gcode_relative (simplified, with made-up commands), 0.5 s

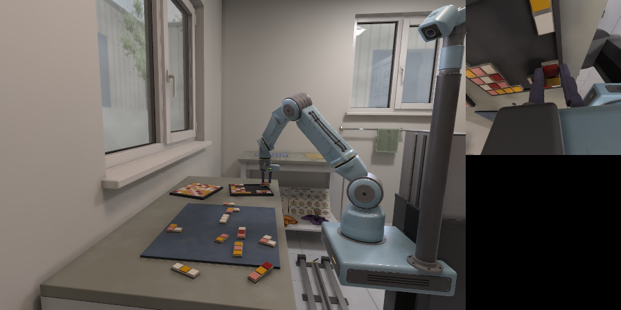R 434 -352 55, 1 1 -100, -98 -18 -1, 23. Base. Camera 413 978 386, 14 -98 -15, -99 -14 1

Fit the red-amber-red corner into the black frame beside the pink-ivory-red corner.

G91 G1 X0.9 Y-2.9 Z-12.3 A0.0 B0.0 C0.0 S17.7
